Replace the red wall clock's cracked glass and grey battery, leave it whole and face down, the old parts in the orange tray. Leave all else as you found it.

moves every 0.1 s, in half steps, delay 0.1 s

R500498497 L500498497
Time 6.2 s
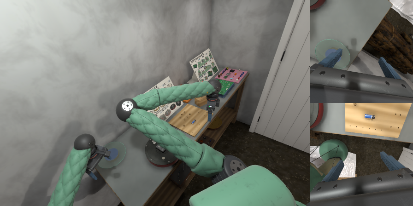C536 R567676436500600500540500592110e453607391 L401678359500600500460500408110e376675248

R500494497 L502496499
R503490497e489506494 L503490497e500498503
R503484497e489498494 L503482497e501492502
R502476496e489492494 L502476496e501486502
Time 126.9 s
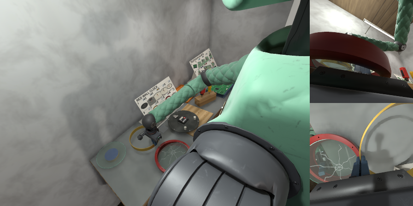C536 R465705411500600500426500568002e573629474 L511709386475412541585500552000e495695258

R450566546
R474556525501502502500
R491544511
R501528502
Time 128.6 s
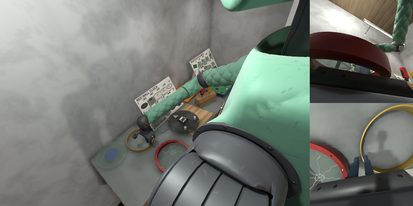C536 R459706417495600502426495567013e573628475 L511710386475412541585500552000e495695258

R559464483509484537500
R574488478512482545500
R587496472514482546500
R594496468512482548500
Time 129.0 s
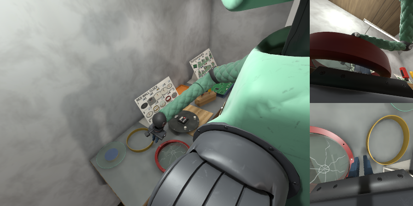C536 R472701413468594508424469558013e590626477 L511709386475412541585500552000e495695258

R595496466512482548500
R596496467512482548500
R599496467512482548500e635494473
R596494467512482545500
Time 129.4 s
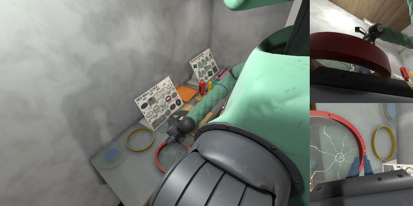C536 R495699405432573510436435541013e631627472 L511709386475412541585500552000e495695258

R587494469511484541500
R583496470510486539500
R571498475510486536500
R564500479509486535500
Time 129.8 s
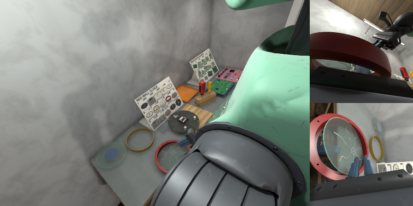C536 R512697398414550506453416528013e655624462 L511709386475412541585500552000e495695258

R562504480508488533500e557492471
R564516479508488530500e543496473
R560528480508488528500e530504477
R539540487506492522500e508520482
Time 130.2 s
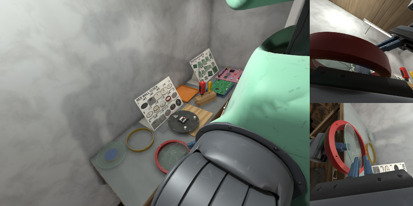C536 R525700393404529500471406519013e667622456 L511709386475412541585500552000e495695258

R515544495503496513500
R502530499501498507500
hold
hold
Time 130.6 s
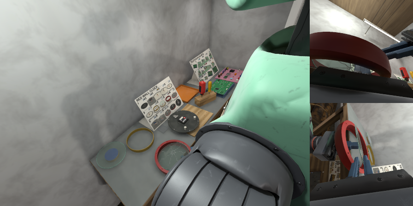C536 R526706392403523499477404518013e667625454 L511709386475412541585500552000e495695258

hold
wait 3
R480506501502500499500
R459510501
R457510500500500497500
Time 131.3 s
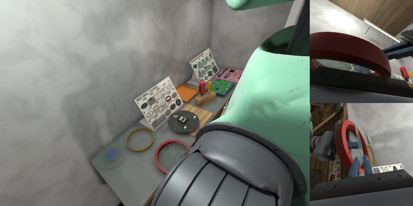C536 R523707392403524499476404517013e664629454 L511709386475412541585500552000e495695258

R473508500
R489504499
hold
R503500500
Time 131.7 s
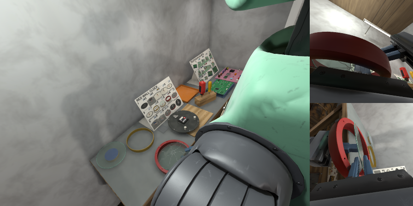C536 R517708392403525499475405517013e662631453 L511709386475412541585500552000e495695258

R503500500500500500487
hold
hold
hold
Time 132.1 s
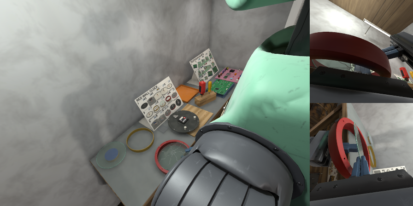C536 R517708392403525499475405517001e662631453 L511709386475412541585500552000e495695258

R503496500
R506472498
R509448495
R510440496
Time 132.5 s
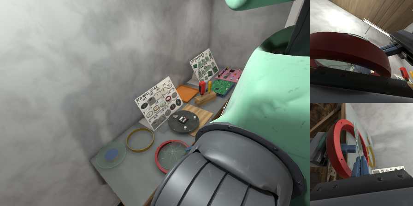C536 R518702392403526499475405517001e664628454 L511709386475412541585500552000e495695258

R507446496
R506466498
Re488500508
hold
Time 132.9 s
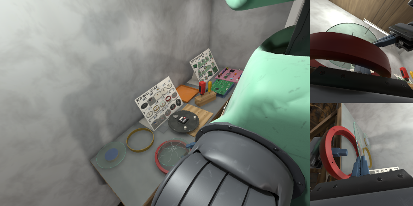C536 R519695391403526499474405517001e665625456 L511709386475412541585500552000e495695258

R501500502500500503500
hold
hold
R513484536504500499500
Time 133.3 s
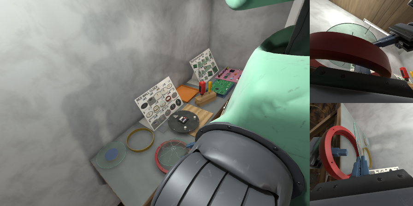C536 R518695391403525499475405517001e665625456 L511709386475412541585500552000e495695258

R520468575506502495500
R524462595508504493500
R523460597509504492500
R524460595509504492500
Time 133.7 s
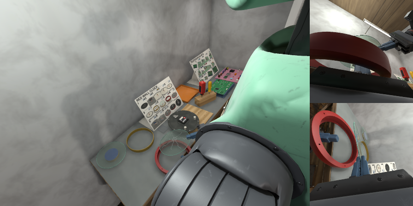C536 R522689407405530502470405513001e670612460 L511709386475412541585500552000e495695258

R523458597509504492500
R524458598509504492500
R524458598509506492500
R527460598509506492500
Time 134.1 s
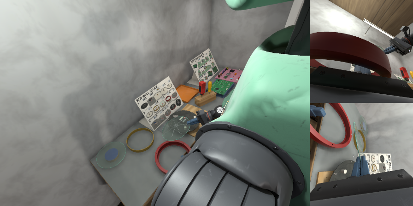C536 R528679432408539508462408507001e678587463 L511709386475412541585500552000e495695258

R526460597509504492500
R526460597509504492500
R526458600510506494500
R526462597509506492500
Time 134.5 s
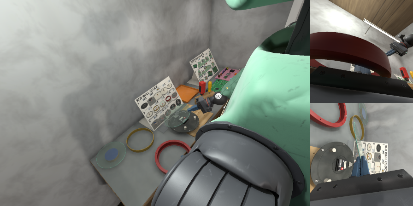C536 R533670453411544514456410502001e683570461 L511709386475412541585500552000e495695258

R527460598509504492500
R530460599509504492500
R534462600509504492500
R534464597509504492500
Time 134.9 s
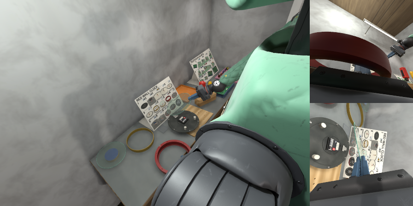C536 R538662472415550519449414499001e686559459 L511709386475412541585500552000e495695258

R535466599509506492500e509476492
R535466599509506492500e506478495
R537466595506504495500e497478500
R540468598502504496500e494478502
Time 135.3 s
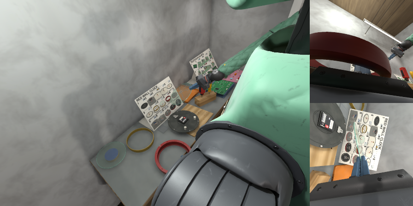C536 R546654496420555525443418496001e689548455 L511709386475412541585500552000e495695258

R541468599500506497500e493484504
R543468598500506497500e490486504
R544470597500506497500e491490508
R545472598502506499500e485494513
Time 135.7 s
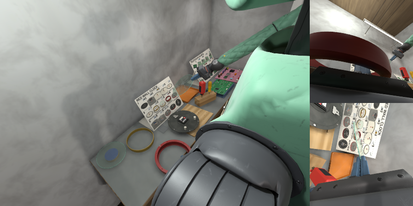C536 R554647518423558528439421499001e690543453 L511709386475412541585500552000e495695258

R544476594502506499500e480498517
R543482598500506497500e479506521
R541488599499506498500e477518525
R537502600497506497500e474536531
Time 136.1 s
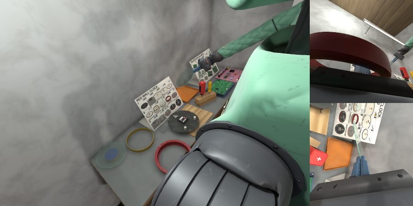C536 R562643540426560530438422501001e688542455 L511709386475412541585500552000e495695258

R530518599497504497500
R515544588493500498500
R502564575489494502500
R490582556489492502500
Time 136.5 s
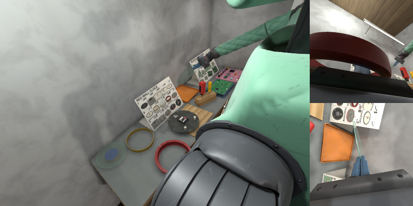C536 R564649557427563527436423505001e684552460 L511709386475412541585500552000e495695258

R480594538489492502500
R473596526490492504500
R471590522490492504500
R476576518491494502500
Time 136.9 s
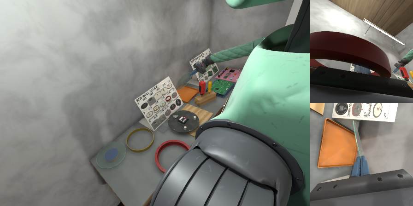C536 R559672567425564515436423508001e674587466 L511709386475412541585500552000e495695258

R481560514494496502500
R490530506e455566510
Re473542505
hold
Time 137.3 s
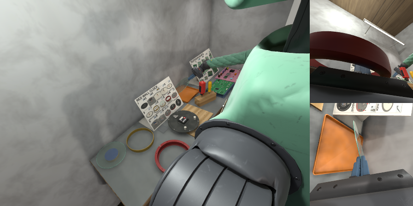C536 R555680569424564511437423509001e668598466 L511709386475412541585500552000e495695258

R504496499
hold
hold
R506500500
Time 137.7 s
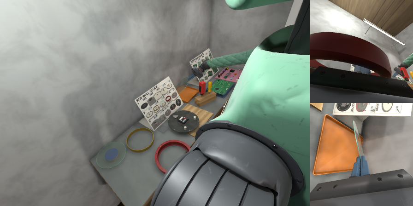C536 R555680569424564512437423509001e668598466 L511709386475412541585500552000e495695258

R507500502
hold
hold
hold
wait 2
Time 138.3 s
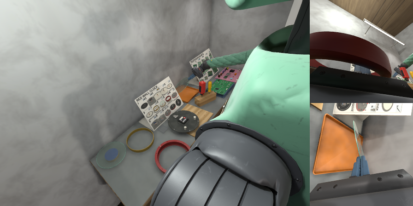C536 R556680570424564512437423509001e668598466 L511709386475412541585500552000e495695258

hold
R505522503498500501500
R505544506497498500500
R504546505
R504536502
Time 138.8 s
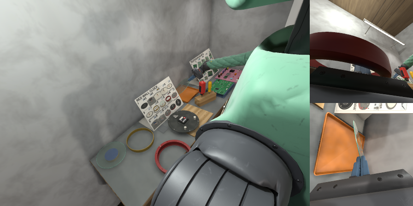C536 R556685570424565510436424510001e666602467 L511709386475412541585500552000e495695258

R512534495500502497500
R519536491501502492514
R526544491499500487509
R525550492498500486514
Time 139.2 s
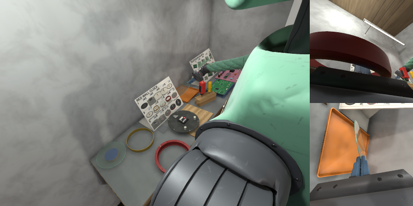C536 R557692570426566511435425510002e664605466 L511709386475412541585500552000e495695258

R526552493497500484500
R526546496498500486500
R526544496498500489500
R520540496498500489506
